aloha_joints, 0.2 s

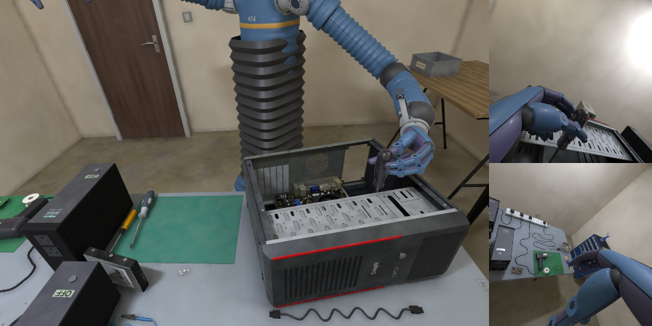R joints 106 19 -83 75 -109 84 -124, 870 12 627, 0 0 -100, 100 0 0, 116, tips 15 -27 139, 23 111 142, 6 111 142, -11 112 137. L joints -27 45 43 93 81 -15 47, 522 901 244, 93 -30 -23, -33 -94 -10, 29, tips 15 -22 145, 23 -66 142, 6 -65 141, -9 -36 58. Torso joints 469. Camera 1057 1096 598, -50 -67 -55, -76 64 -9
[-0.478, 0.777, 0.743, 1.623, 1.407, -0.268, 0.827, 0.25, 0.015, -0.022, 0.145, 0.023, -0.066, 0.142, 0.006, -0.065, 0.141, -0.009, -0.036, 0.058, 1.849, 0.330, -1.456, 1.303, -1.903, 1.472, -2.172, 1.00, 0.015, -0.027, 0.139, 0.023, 0.111, 0.142, 0.006, 0.111, 0.142, -0.011, 0.112, 0.137, 0.469]

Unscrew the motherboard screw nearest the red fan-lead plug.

[-0.471, 0.802, 0.748, 1.566, 1.775, -0.344, 0.468, 0.11, 0.017, -0.044, 0.145, 0.022, -0.053, 0.138, 0.006, -0.053, 0.136, -0.009, -0.036, 0.058, 1.850, 0.330, -1.456, 1.303, -1.903, 1.472, -2.172, 1.00, 0.015, -0.027, 0.139, 0.023, 0.111, 0.142, 0.006, 0.111, 0.142, -0.011, 0.111, 0.137, 0.469]
